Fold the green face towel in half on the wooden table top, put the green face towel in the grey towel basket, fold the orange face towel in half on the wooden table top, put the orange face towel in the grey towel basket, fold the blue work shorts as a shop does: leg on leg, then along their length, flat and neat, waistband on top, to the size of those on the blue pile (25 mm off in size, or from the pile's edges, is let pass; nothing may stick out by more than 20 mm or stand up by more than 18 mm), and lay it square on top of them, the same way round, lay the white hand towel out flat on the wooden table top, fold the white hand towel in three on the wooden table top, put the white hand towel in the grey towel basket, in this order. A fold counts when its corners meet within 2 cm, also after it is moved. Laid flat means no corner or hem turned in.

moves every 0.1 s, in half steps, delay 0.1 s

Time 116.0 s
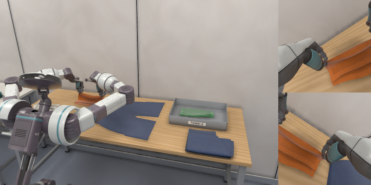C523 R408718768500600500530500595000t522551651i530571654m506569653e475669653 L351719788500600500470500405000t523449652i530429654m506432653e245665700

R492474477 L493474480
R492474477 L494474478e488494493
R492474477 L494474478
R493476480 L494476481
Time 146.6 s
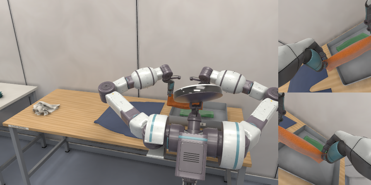C523 R615686680500600500524500597003t522547653i530570654m505571654e705653590 L558688694500600500476500403003t522453652i529430653m505430653e446652626

B501487501
B500489500
B500491500
B500493500
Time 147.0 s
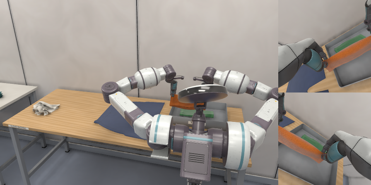C523 R622686679500600500524500597003t522547653i530570654m505571654e710653589 L564688693500600500476500403003t522453652i529430653m505430653e451652624

B500494500
B500495500
B500497500
hold
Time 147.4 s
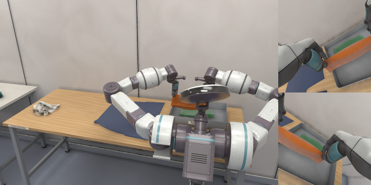C523 R624686678500600500524500597003t522547653i530570654m505571654e713653589 L566688692500600500476500403003t522453652i529430653m505430653e454652624

hold
hold
hold
hold
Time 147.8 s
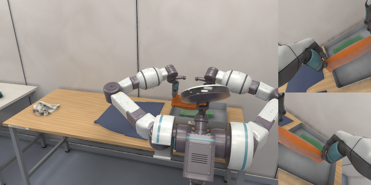C523 R624686678500600500524500597003t522547653i530570654m505571654e713653589 L567688692500600500476500403003t522453652i529430653m505430653e454652624

hold
hold
hold
R503504492 L503504492
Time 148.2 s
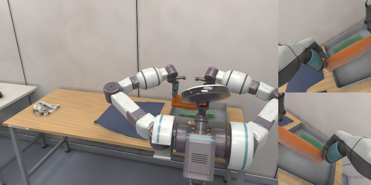C523 R624686678500600500524500597003t522547653i530570654m505571654e713653589 L567688692500600500476500403003t522453652i529430653m505430653e454652624

R507508483 L508508486
R510514473500502500500 L511514478500502500500
R511516468 L513516472
R512520467 L513520472
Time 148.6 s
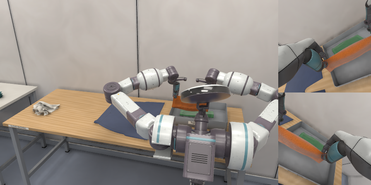C523 R626688674500600500525500597003t522547653i530570654m505571654e715653587 L568690689500600500475500403003t522453652i529430653m505430653e454652624

R512522469 L512522474500502500500
R513526472500502500500 L512526477
R510526475 L512528477
R508526476e513506485 L511528481e501516506
